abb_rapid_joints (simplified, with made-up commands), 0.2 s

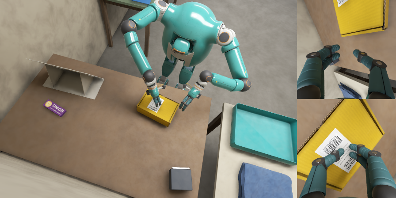R joints 111 37 -108 83 117 -38 9, 535 25 104, 10 39 -92, 68 65 35, 11, tips 0 -14 145, 12 15 147, -12 14 146. L joints 47 56 -28 127 42 -84 42, 516 197 170, 64 -14 -75, -71 25 -66, 33, tips 0 26 145, 12 -24 146, -12 -24 147. Torso joints 465. Base. Camera 1060 170 1146, -44 -18 -88, -46 88 5
T_ROB_R: MoveAbsJ [110.6,37.2,-108.3,83.3,117.3,-38.0,9.3], v10, fine, tool0;
T_ROB_R: g_MoveTo 11.3;
T_ROB_R: Set_thumb [0.0,-14.0,144.9];
T_ROB_R: Set_index [11.5,14.7,146.6];
T_ROB_R: Set_middle [-11.5,14.3,146.3];
T_ROB_L: MoveAbsJ [47.0,56.0,-27.9,126.8,41.6,-84.1,41.8], v10, fine, tool0;
T_ROB_L: g_MoveTo 33.1;
T_ROB_L: Set_thumb [0.0,25.7,145.4];
T_ROB_L: Set_index [11.5,-24.5,146.4];
T_ROB_L: Set_middle [-11.5,-24.5,146.6];
Set_torso [465.0];
Set_base [0.0,0.0,0.0];

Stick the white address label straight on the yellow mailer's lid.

T_ROB_R: MoveAbsJ [112.2,38.3,-109.9,87.9,115.5,-35.8,13.1], v100, fine, tool0;
T_ROB_R: g_MoveTo 13.9;
T_ROB_R: Set_thumb [0.0,-16.6,146.4];
T_ROB_R: Set_index [11.5,15.0,146.7];
T_ROB_R: Set_middle [-11.5,14.6,146.4];
T_ROB_L: Set_thumb [0.0,25.8,145.4];
T_ROB_L: Set_index [11.5,-24.6,146.3];
T_ROB_L: Set_middle [-11.5,-24.6,146.5];
Set_base [0.1,0.0,0.0];
